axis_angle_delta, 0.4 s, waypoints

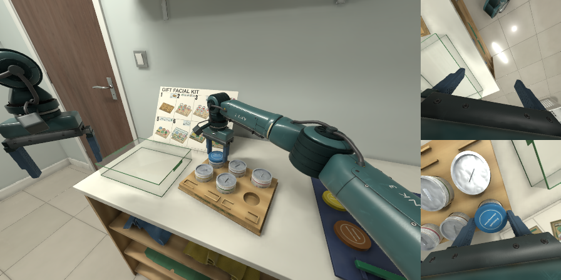R 596 -20 63, 1 0 -100, 66 75 1, 68. L 398 350 174, 0 0 -100, -50 87 0, 110. Base. Camera 118 1 401, 87 1 -49, 1 -100 0

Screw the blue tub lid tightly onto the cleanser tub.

right position: -0.1 0.0 -1.2; rotation: 0.00 0.01 -1.00 44.3; gripper: 5.8
left position: 0.1 0.0 0.0; rotation: -0.02 1.00 0.02 0.1
base: 0.0 0.0 0.0
